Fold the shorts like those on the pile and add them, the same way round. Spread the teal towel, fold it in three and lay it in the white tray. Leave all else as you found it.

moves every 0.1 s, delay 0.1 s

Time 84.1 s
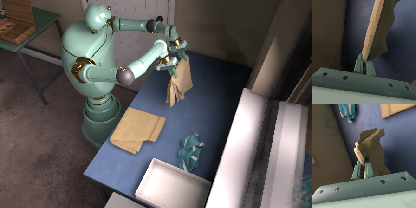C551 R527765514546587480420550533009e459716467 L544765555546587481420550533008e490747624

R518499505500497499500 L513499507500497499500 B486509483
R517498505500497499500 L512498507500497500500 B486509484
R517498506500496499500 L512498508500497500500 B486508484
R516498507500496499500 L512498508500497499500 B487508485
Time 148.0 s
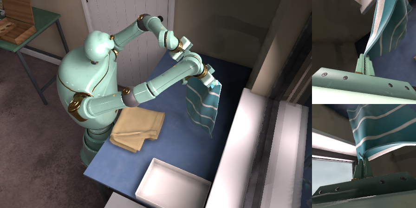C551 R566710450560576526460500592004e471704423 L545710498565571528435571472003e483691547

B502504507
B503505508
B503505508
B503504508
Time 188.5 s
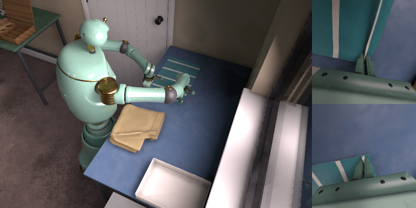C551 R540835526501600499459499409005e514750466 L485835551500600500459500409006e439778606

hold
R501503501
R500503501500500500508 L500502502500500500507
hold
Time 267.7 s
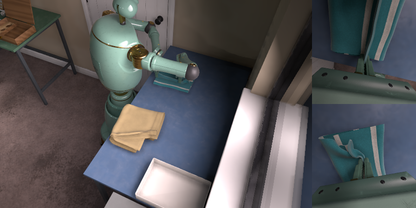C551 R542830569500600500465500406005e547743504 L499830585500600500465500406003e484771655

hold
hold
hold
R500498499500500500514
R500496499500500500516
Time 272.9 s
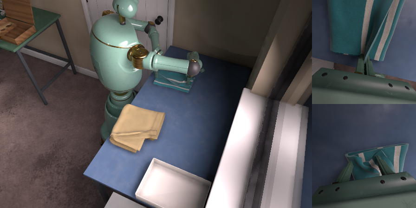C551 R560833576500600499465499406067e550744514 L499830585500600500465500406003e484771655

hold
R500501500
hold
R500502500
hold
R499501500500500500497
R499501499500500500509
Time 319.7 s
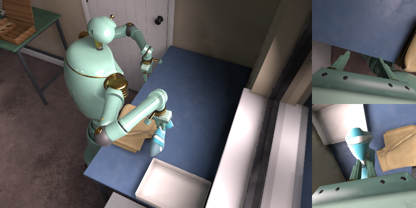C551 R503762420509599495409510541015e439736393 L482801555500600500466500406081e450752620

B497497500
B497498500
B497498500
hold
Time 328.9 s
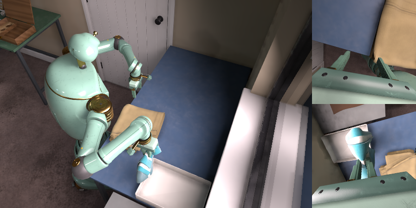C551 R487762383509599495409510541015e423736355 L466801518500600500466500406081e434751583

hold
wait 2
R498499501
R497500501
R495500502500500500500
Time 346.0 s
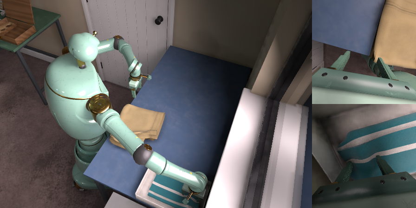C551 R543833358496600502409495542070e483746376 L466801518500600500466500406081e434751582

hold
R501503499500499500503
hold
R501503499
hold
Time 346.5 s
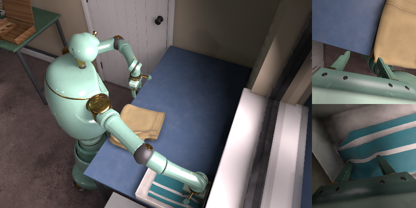C551 R544833358496600502409495541073e484746376 L466801518500600500466500406081e434751582

R501503498499500500505
R502503498
hold
R501502499
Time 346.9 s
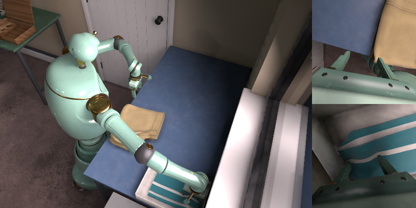C551 R544833358495600502409495541077e485747377 L466801518500600500466500406081e434751582

R501503499
R501503499
R500502499500500499503
R500503499
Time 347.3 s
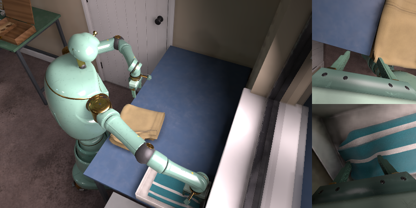C551 R544833358495600502409495541078e485747377 L466801518500600500466500406081e434751582

hold
R500502500500500500500
hold
R500503499
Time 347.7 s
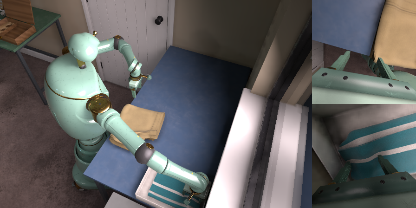C551 R545833358496600502409496541080e485747377 L466801518500600500466500406081e434751582

hold
hold
R499499500
R499495500
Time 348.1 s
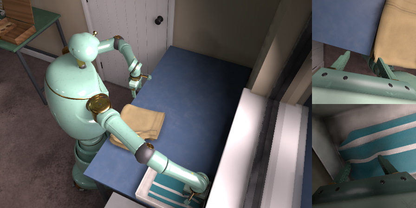C551 R545833358496600502409495541080e485747377 L466801518500600500466500406081e434751582

R500488499
R499482500500500500497
R496478502
R493478503499500499500
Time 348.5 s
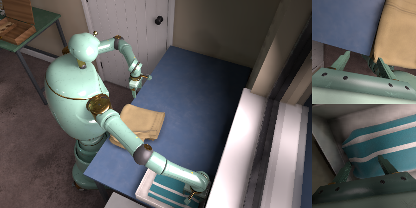C551 R545828358496600502409495541077e483745375 L466801518500600500466500406081e434751582

R488479505
R484480507499500499500
R483482508499500499500e473504483
R483483508500500499503e475503486
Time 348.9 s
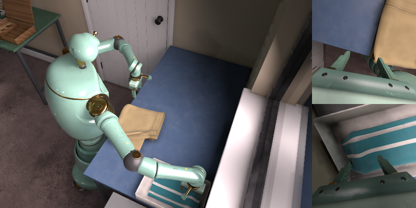C551 R540819360498600501409498541077e472746367 L466801518500600500466500406081e434751582

R482485508500500499500e478502488
R482487508e478502490
R482488509500500500500e480502492
R482489508500500500500e481503493
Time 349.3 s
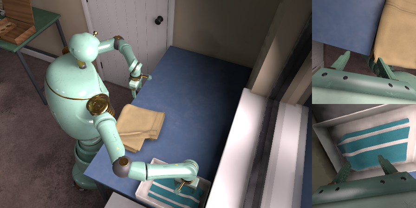C551 R533813363500600500409500541080e461747361 L466801518500600500466500406081e434751583

R486493506
R490497505
hold
R498499501
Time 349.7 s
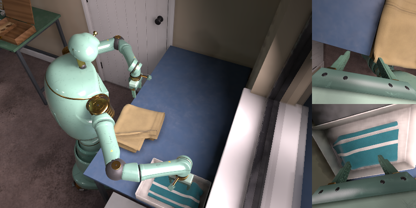C551 R527809366500600500409501541080e455748359 L466801518500600500466500406081e434751583

hold
hold
R500500500500499500500
R501500499499497500497
R502501498499495499500
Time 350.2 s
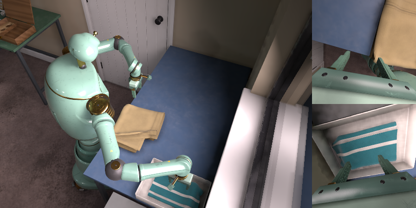C551 R526809366500600500409500541080e455748359 L466801518500600500466500406081e434751583

R503501498499493499497
R503501498498491499500
R505502497498488499500
R506503496498486499500
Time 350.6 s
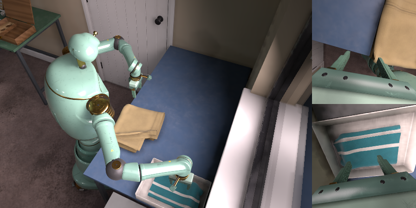C551 R528810365501600498405502531076e456747359 L466801518500600500466500406081e434751583

R507503496497485499495
R507502496497484499500
R507502496497484499500
R507503496497484499500
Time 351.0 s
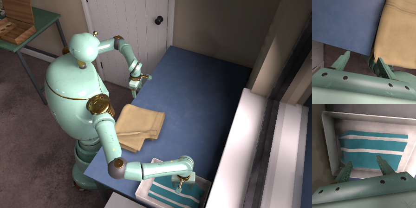C551 R531811363503600494400504509071e458746360 L466801518500600500466500406081e434751583

R508503496497484499495e504501501
R507503497497484499500e503502501
R507502497497484499500e502501501
R507502496497485499500
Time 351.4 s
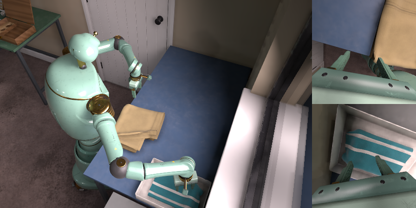C551 R534813362506599491401505484066e460746360 L466801518500600500466500406081e434752583

R507503496498485498495
R507503496498484498500
R507503496497484499500
R508503497497484499500
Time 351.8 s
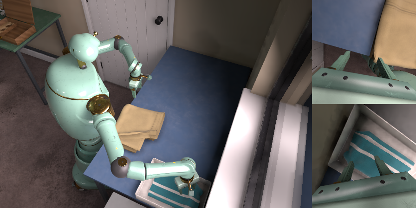C551 R537814360511599490408506461061e461746361 L466801518500600500466500406081e434752583

R508502496497484499495
R507502496497484499500
R507502497497484498500
R507503497497484498500
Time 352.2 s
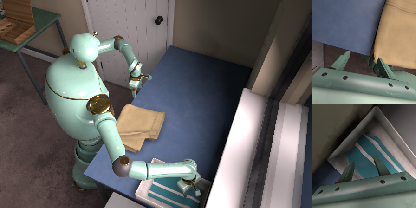C551 R541816359514598488420504440056e463745362 L466801518500600500466500406081e434752583

R507503496497484499495
R508503496497484499500
R508502497497485499500
R506502497498486499500
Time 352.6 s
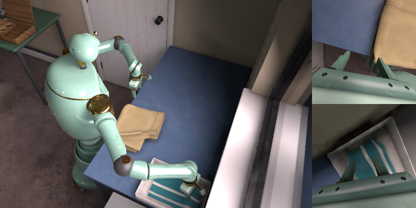C551 R544817357519597488438503422051e464745362 L466801518500600500466500406081e434752583

R505502497498487499497
R505501498498489499500
R504501499498492499500
R502500499499495499500
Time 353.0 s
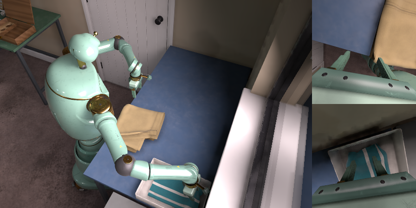C551 R547818356522597489454501411048e465745363 L466801518500600500466500406081e434752583

R501500499500497500500
hold
hold
hold
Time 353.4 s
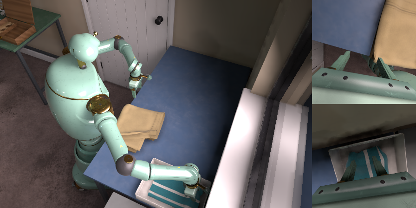C551 R548818356523597490459500409048e466745363 L466801518500600500466500406081e434752583

R501502499
R504505498
R507508497
R508510497500500499497
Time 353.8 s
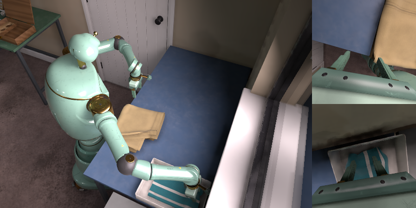C551 R549820355523597490459500409048e467745364 L466801518500600500466500406081e434752583

R506512497
R503513498
R501514499
R501513500
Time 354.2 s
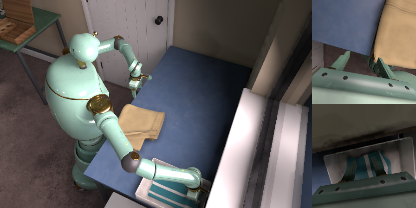C551 R552826354524596490459500409045e471746366 L466801518500600500466500406081e434752583

R500511499
R500508500
R499504500
hold
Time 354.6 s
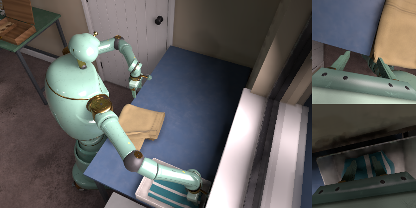C551 R552830354524596490459500409045e474746368 L466801518500600500466500406081e434752583

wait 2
R500500500
R500501500
R500502500
hold
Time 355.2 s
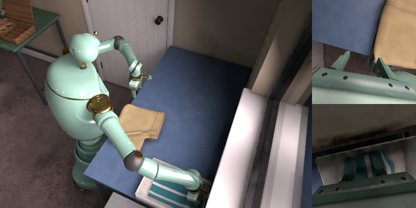C551 R552831354524596490459500409045e474746368 L466801518500600500466500406081e434752583

R499501500
R499501500
hold
R500501500
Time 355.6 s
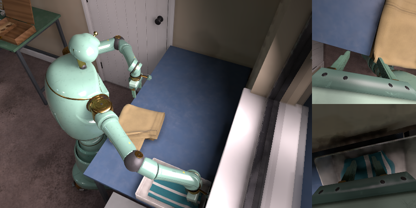C551 R552831354524596489459500409045e474746368 L466801518500600500466500406081e434752583

hold
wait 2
R500501500
hold
R499501500
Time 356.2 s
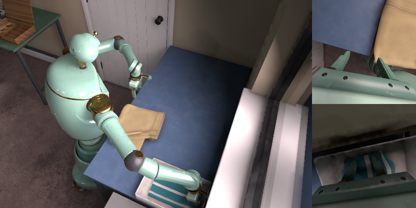C551 R552832354524596490459500409045e474746368 L466801518500600500466500406081e434752583

R499501500
hold
R500501500
R500502500
hold
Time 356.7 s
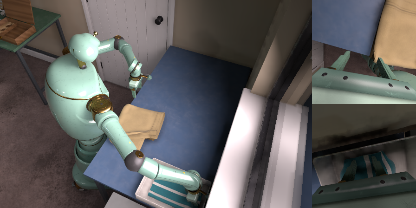C551 R552832354524596489459500409045e475747368 L466801518500600500466500406081e434752583

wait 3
R500502500
hold
hold
R500501500500500500500
hold
hold
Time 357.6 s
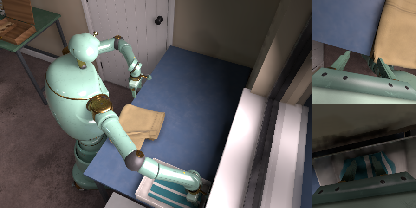C551 R552833354524596489459500409045e475747369 L466801518500600500466500406081e434752583

R500501500500500500497
hold
R500502500500500500497
hold
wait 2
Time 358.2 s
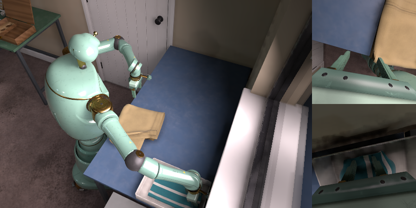C551 R552833354524596489459499409042e475747369 L466801518500600500466500406081e434752583

hold
hold
R500502500501500500496
hold
hold
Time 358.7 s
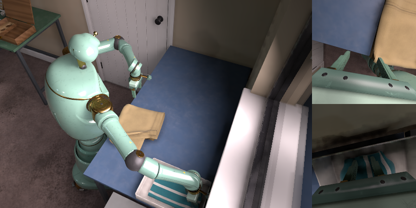C551 R552833354524596489459500409039e475747369 L466801518500600500466500406081e434752583

hold
R500502501500500500496
hold
hold
hold
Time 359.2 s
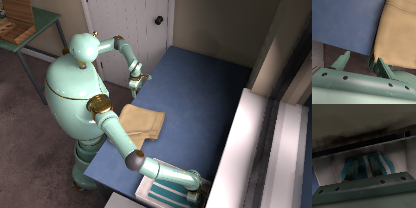C551 R552833354524596488459499409035e475747369 L466801518500600500466500406081e434752583

R499501500501500500495
hold
R500502500
hold
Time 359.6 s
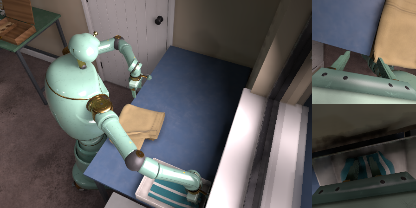C551 R552833354524597489459500409030e475747369 L466801518500600500466500406081e434752583

R500502501500500500497
hold
hold
hold
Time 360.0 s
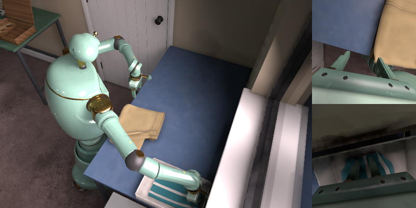C551 R552833354524596488459499409028e475747369 L466801518500600500466500406081e434752583

R500502500501500499495
hold
R500501500
hold
R500502500500500500496
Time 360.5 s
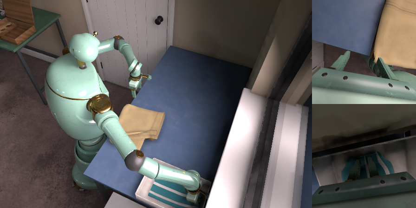C551 R552833354524596489459500409023e475747369 L466801518500600500466500406081e434752583

hold
hold
hold
R500502501501500500496
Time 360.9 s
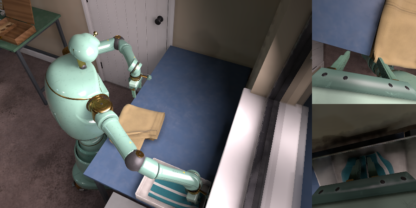C551 R552833354524596489459500409019e475747369 L466801518500600500466500406081e434752583

hold
hold
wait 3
R500502500500500500497
R500501500
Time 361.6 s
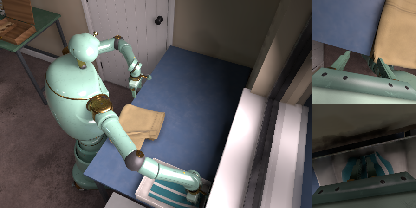C551 R552833354524596489459500409016e475747369 L466801518500600500466500406081e434752583

R500501501500499500497
hold
R500502501501500500500
hold
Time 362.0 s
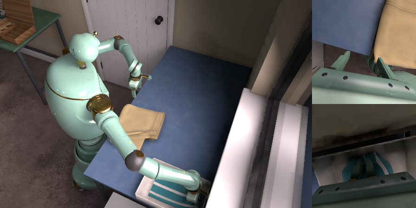C551 R552833354524596489459499409013e475747369 L466801518500600500466500406081e434752583

R500501500
hold
hold
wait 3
R500500501500500499500
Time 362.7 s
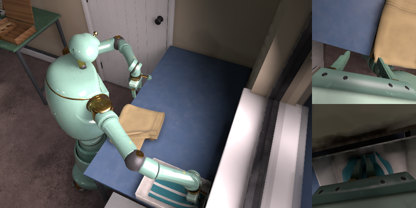C551 R552833354524596489459500409013e475747369 L466801518500600500466500406081e434752583

R500497501499500498500
R499494501499500497500
R498490501499500496497
R498488501498500496500
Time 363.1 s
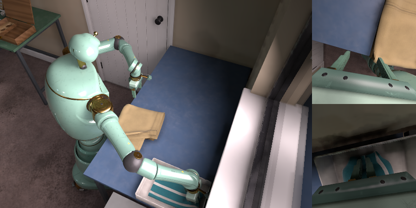C551 R552831354527596488459500409013e473746367 L466801518500600500466500406081e434752583

R498488501498500495500
R498489501498500495500
R498489501498500494500
R497489501497500494500
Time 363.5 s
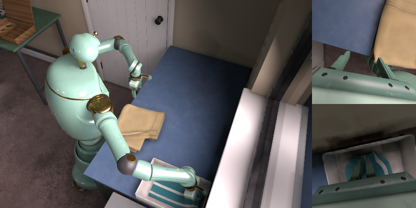C551 R551826355534593485459500409012e467745364 L466801518500600500466500406081e434752583

R497489501497500495500
R498491501498500496500
R498494501499500497500
hold
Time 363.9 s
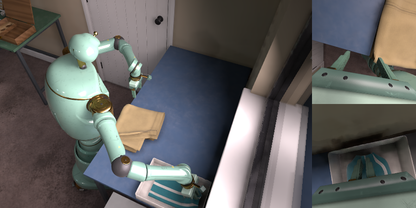C551 R550822355541590482459500409012e462744361 L466801518500600500466500406081e434752583

R499499500
hold
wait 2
R500499500500500500505
hold
